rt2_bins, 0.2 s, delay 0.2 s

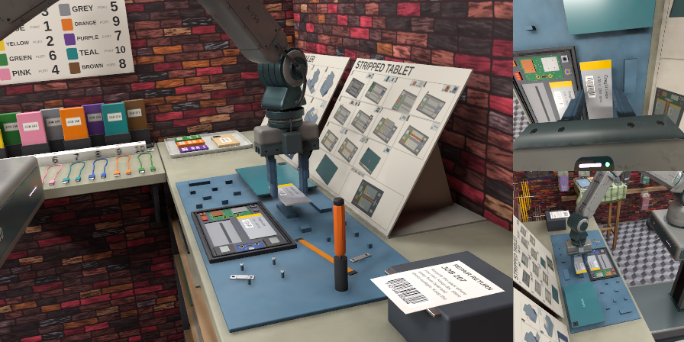R 619 138 59, -1 0 -100, 100 6 -1, 47. Base. Camera 406 -747 359, 17 95 -28, 98 -19 -8

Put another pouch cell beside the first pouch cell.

0 97 117 127 128 129 128 152 128 128 128
